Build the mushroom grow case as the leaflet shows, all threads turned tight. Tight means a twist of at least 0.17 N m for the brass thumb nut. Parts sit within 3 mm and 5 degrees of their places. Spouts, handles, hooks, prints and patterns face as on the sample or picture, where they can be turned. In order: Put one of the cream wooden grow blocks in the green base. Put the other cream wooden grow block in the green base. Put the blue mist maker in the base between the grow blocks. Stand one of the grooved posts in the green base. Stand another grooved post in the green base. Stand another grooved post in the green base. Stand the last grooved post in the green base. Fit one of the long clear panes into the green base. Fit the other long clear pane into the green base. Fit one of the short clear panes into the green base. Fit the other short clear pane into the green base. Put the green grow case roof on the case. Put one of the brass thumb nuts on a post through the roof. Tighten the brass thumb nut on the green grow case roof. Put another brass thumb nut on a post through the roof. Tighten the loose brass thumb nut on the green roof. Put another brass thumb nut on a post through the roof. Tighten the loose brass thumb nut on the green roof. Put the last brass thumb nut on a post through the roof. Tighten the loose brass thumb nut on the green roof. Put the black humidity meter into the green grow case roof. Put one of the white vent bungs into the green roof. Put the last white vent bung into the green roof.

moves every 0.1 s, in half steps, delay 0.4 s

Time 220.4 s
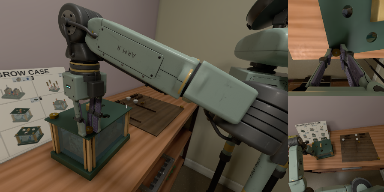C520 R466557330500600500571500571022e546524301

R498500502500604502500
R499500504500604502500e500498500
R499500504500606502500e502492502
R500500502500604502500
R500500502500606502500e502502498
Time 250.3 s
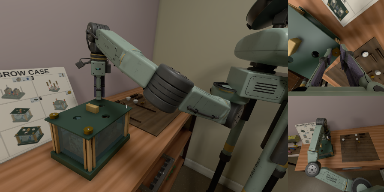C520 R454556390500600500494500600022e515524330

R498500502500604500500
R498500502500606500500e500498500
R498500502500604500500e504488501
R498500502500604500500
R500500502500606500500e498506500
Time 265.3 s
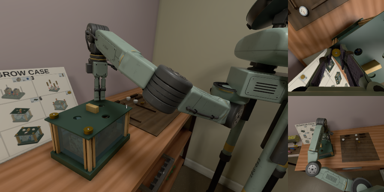C520 R454557390500600500532500405022e515524330

R500500500500468500500
hold
hold
hold
hold
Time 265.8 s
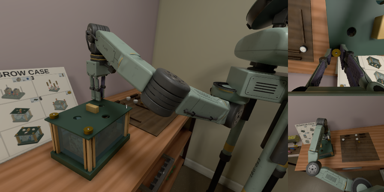C520 R454557390500600500447500415022e514527330

R500500500500526500500
R500500500500548500500
R500500500500538500500
hold
hold
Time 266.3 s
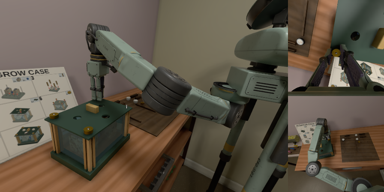C520 R454557390500600500475500403022e514526330

R498500500500502500512
hold
hold
hold
hold
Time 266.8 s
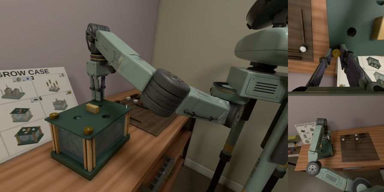C520 R454557390500600500456500410022e514527330

hold
R502480500
R502460502
R509444512
R516442525500500500503
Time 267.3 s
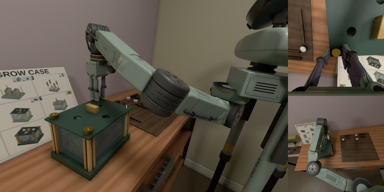C520 R454557390500600500455500411034e514527330

R529458547500494500500
R542482569500486500500
R551504583500478500500
R554522588500470500500
R554532586500464500500
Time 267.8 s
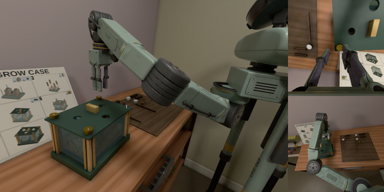C520 R456545394500600500456500410037e514521334

R554538588500460500500e491488533
R556538588502460500500
R554536586502462500500
R554538588502460498500
R552538589502460500500
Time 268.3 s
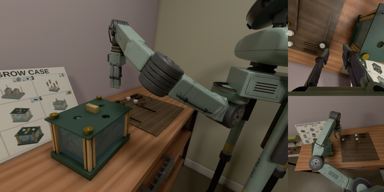C520 R472550420499600499485499401037e511517344

R552538587502460500500e482506557
R552538587500460500500e478518566
R550538587500460500500e481516570
R550540587502462500500e487508570
R550544587502466500500e483528573
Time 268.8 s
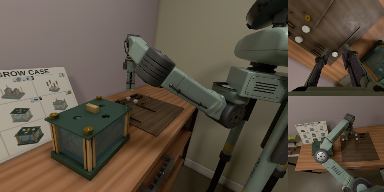C520 R486560443500600500521500402037e507516357

R547552584502470500500e484536575
R540562571502480500500e489532562
R530564553502488500500e492526547
R519554531
R507540513
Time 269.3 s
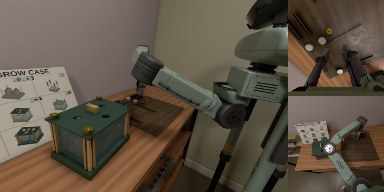C520 R498570465500600499550499413037e503520373

R500522502
hold
R500500500
hold
hold
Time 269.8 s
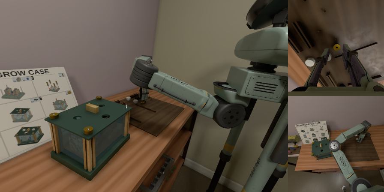C520 R504585475501600500556500417037e500527385

R502510498498502502500
R505522495
R503532497
R500534498
R500530500
R502522500
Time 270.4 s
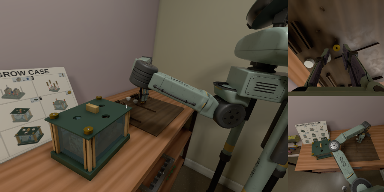C520 R504587474499600500556500417037e500528384

R502512500
hold
hold
R498500500500500500475
hold
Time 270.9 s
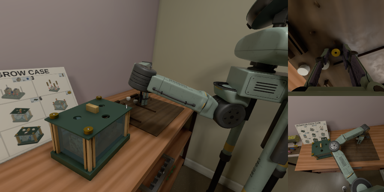C520 R505594474499600499556500417037e499531384

R500500500
hold
hold
hold
hold
hold
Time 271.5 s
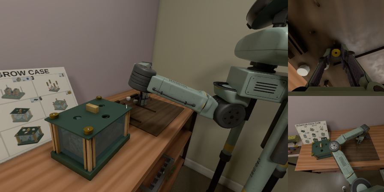C520 R504594474499600500556500417023e499531384

R500480498
R499462494
R497454486500498500500
R495454479500494500500
R494456473500488500500
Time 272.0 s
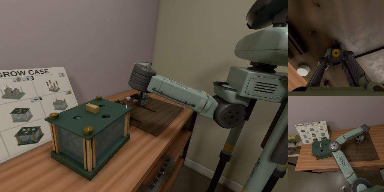C520 R505594474499600500556500417022e499531384

R495456470500482500500
R495460468500474500500
R492462465500466500500
R492464465500458498500e509480467
R492464463500450498500e502500471
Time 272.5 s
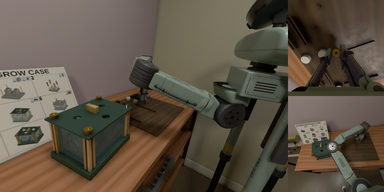C520 R503581469499600500561501421022e501524378

R492464463498442500500e503498469
R491466461498438500500e511480467
R493466461500436500500e511484467
R494466462500436500500e505496468
R491468461500434498500e511488467
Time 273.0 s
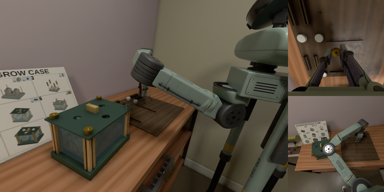C520 R502571459500600500586500449022e503520369

R491466461500432498500e517476466
R493464461500432500500e510492469
R491466461498434500500e510494471
R491470461498434500500
R493468461500434500500e518484469
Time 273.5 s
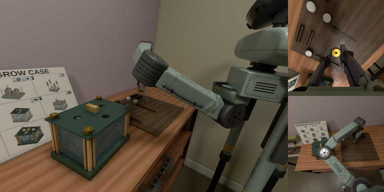C520 R500562449500600500600500508022e506516359

R493466461500436500500e510496471
R491468459500434498500e516488470
R491470459500434498500e524476468
R493470459498434500500e516492472
R490470457498434500500e516494472
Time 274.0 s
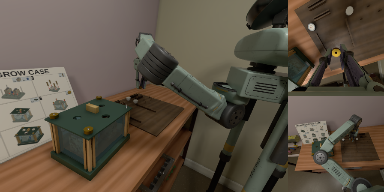C520 R498553439500600500580500560022e510513352

R490474457500436500500e526482468
R492474457500434500500e524486468
R492476455500434500500e518496469
R490480455498434500500e524490470
R490480453498434500500e532482468
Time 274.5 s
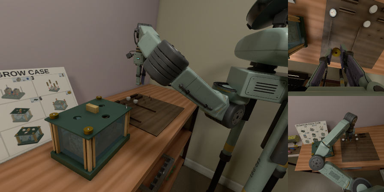C520 R496545428501600500530500595022e514511344

R492480453500434500500e522498469
R491484451500434500500e521502467
R489492449500434498500
R491494451498436498500e528496467
R491498449498432500500e521508467
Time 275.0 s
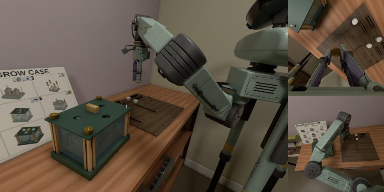C520 R494539416500600500469500595022e522507335

R491506451500434500500e527502465
R491512449500434500500e537492465
R492516453498440500500e528504467
R492520455498452500500e513524468
R492522455500466500500e513526468
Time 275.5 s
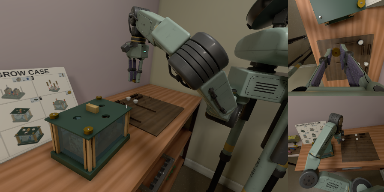C520 R491537401500600500416500554022e530507324

R492524453500466500500e522514471
R492524455500464500500e520518471
R492524455500464500500e518520471
R492522457500470500500
R494522462500478500500
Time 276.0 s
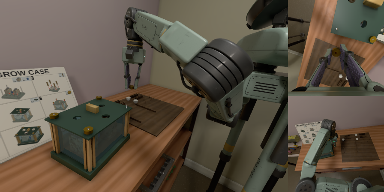C520 R489541389500600500401500514022e535510317

R496520472498488500500
R497512484498494500500
hold
hold
R500500500
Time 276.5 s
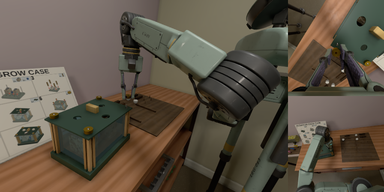C520 R487548376500600501401500483022e541515309

hold
R500504500
R500508502
R500510502502500500500
R500510502
R500510500
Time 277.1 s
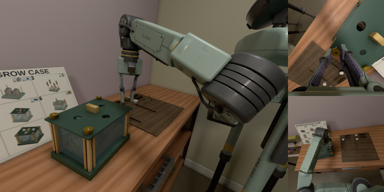C520 R487549375500600500402500482022e542515309

R498508500
R498508500
R500510500
R500510500
R500510500
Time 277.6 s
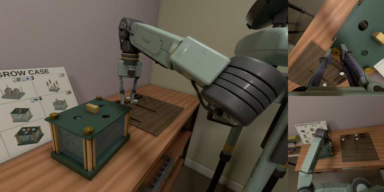C520 R487552375500600501402500482022e542516308

R500510500
R500508500
R500504500
hold
hold
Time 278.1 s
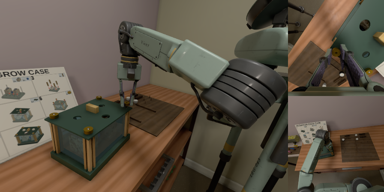C520 R487554375500600501402500482022e541517308

R500500500500508500504
R500502500500522500500
R500502500500552500500e481530498
R500500500500580500500e479534498
R500500498500596500500e490516500
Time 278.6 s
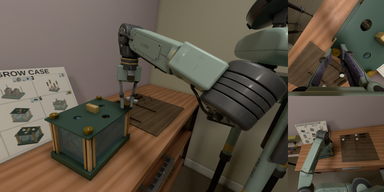C520 R487555375500600501402500482022e541518307

R500498498500606502500e500498500
R498498498500606502500e498500500
R498498498500606502500e500496502
R498498500500608502500e500500500
R498498500500606502500e500500500
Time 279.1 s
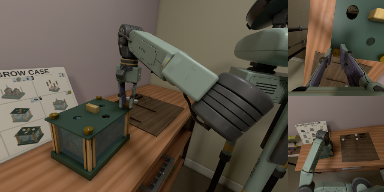C520 R487556375501600501411500545022e539523307

R498498500500610502500e504496499
R496498501502610502500e500502500
R496498501502606502500e502498500
R496498501502606502500e500500500
R497498503502608502500e500500500
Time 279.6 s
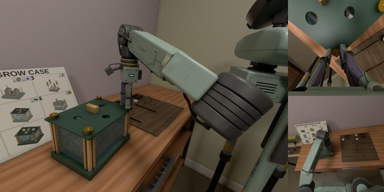C520 R487556375501600500480500598022e538523307

R497498503502608502500e502498500
R497498503502610502500e498504500
R498498502502608502500e500500500
R498498502502608500500e498502500
R498498502502608500500e500500500
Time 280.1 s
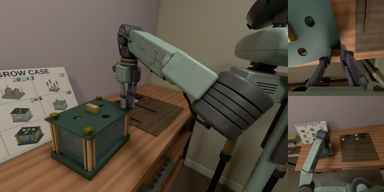C520 R486556375501600500579500561022e538522307

R499498504502608500500e502498500
R499498504502608500500e498502500
R501498504502610500500e502498500
R500498502502610500500e498502500
R500498502502608500500e500500500
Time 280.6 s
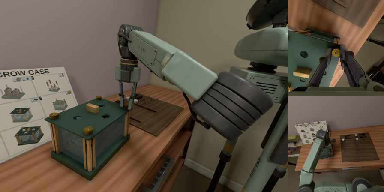C520 R486556375500600500597500476022e538523307

R500498502502606500500e502496500
R502498502502610500500e498506498
R502498502502608500500e498506498
R502498502502610500500e496510499
R502498500502602500500
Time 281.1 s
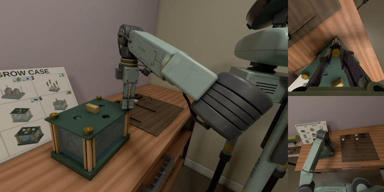C520 R486556375500600500521500402022e538522307

R502498500502562500500
hold
R500498500502504500500
hold
hold
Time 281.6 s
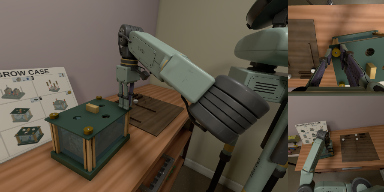C520 R486556376500600500438500422022e537525307

R500498500500494500510
R500498500500482500509
R500498500502446500500e516472500
R500500502502410500500
R500500500500390498500
